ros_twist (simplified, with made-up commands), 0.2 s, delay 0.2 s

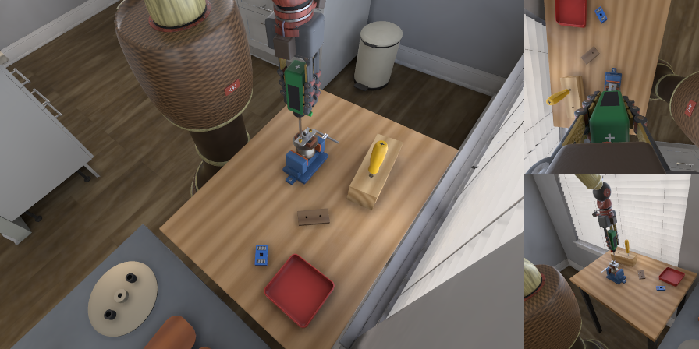R 512 -38 279, 2 1 -100, -98 -21 -2, 41. Camera 840 -403 737, -46 31 -83, 71 70 -13

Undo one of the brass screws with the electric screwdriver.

twist: {linear: {x: -0.005, y: 0.091, z: -0.027}, angular: {x: 0.00, y: 0.00, z: 0.00}}
gripper: {position: 0.032}
